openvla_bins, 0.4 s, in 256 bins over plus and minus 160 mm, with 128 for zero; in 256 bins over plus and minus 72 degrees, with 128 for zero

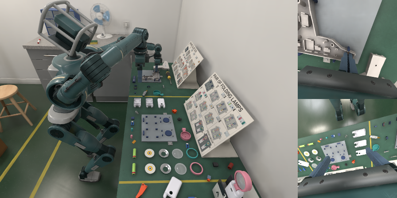R -48 -135 848, -4 79 61, -3 -61 79, 110. L 70 -272 1449, -4 79 61, -4 -61 79, 3. Base. Camera 695, 4 -79 -61

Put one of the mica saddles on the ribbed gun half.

128 128 128 128 128 128 255 128 128 128 128 128 128 20 128 128 128
